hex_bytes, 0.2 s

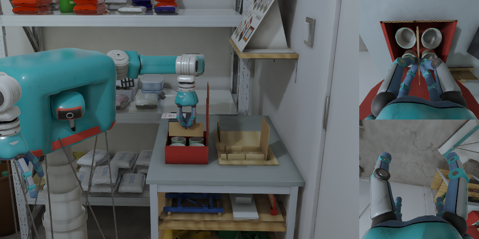R -379 435 850, 0 100 0, 58 0 81, 126, tips 0 -73 123, 72 0 123, 0 72 123, -72 0 123. L 25 485 1425, 0 100 -1, -67 1 74, 2, tips 0 7 122, 9 0 122, 0 -8 123, -7 0 123. Base. Camera 608, 0 31 95, 100 0 0

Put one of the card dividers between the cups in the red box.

8008008008008008000008008008008008008008008008008008008007D27DC8C380B80B857FFF800800800800800800800800800800800800800800800
